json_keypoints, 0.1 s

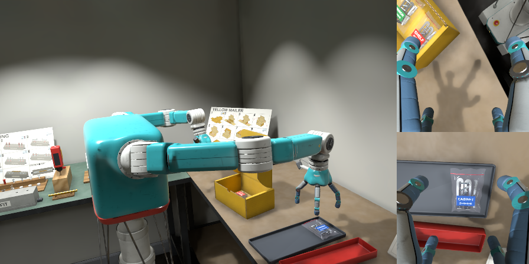R 571 -402 930, -2 1 -100, 73 -68 -2, 111, tips 0 -63 123, 62 0 123, 0 62 123, -62 0 123. L 383 88 962, 5 -33 -94, -99 -17 1, 126, tips 0 73 123, 73 0 123, 0 -73 123, -73 0 123. Base. Camera -112 -1151 1461, 34 91 -26, 93 -37 -8
{"right": {"points": [573.1, -402.8, 1050.2, 523.0, -357.6, 931.4, 619.1, -446.4, 929.2], "thumb": [0.0, -62.5, 123.5], "index": [62.4, 0.0, 123.5], "middle": [0.0, 61.8, 123.2], "ring": [-61.9, 0.0, 123.4]}, "left": {"points": [377.0, 128.0, 1075.3, 310.8, 75.6, 963.0, 454.8, 100.6, 961.6], "thumb": [0.0, 73.1, 122.7], "index": [72.9, 0.0, 123.2], "middle": [0.0, -73.1, 123.0], "ring": [-72.7, 0.0, 122.7]}, "base": [0.0, 0.0, 0.000]}

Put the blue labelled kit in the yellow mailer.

{"right": {"points": [578.0, -405.7, 1048.7, 530.4, -359.6, 928.8, 624.0, -452.4, 928.5], "thumb": [0.0, -62.7, 123.5], "index": [63.6, 0.0, 123.4], "middle": [0.0, 62.9, 123.1], "ring": [-62.2, 0.0, 123.3]}, "left": {"points": [376.8, 128.1, 1075.3, 310.6, 75.7, 963.0, 454.6, 100.7, 961.5], "thumb": [0.0, 73.0, 122.8], "index": [73.2, 0.0, 123.0], "middle": [0.0, -73.0, 123.1], "ring": [-72.8, 0.0, 122.7]}}
